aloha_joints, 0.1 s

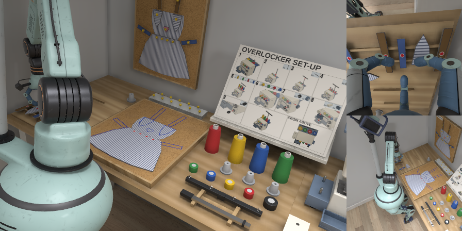R joints -60 34 110 -13 33 16, 209 405 26, -1 -2 -100, 58 81 -2, 46, tips 0 -31 132, 27 15 132, -27 15 133. Torso joints 262. Base. Camera -525 -574 668, 78 40 -49, 50 -86 9
[-1.040, 0.599, 1.920, -0.233, 0.582, 0.286, 0.33, 0.000, -0.031, 0.132, 0.027, 0.015, 0.132, -0.027, 0.015, 0.133, 0.262, 0.000, 0.000, 0.000]

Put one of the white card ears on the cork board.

[-1.074, 0.639, 1.847, -0.226, 0.608, 0.280, 0.33, 0.000, -0.031, 0.132, 0.027, 0.016, 0.133, -0.027, 0.015, 0.133, 0.262, 0.000, 0.000, 0.000]
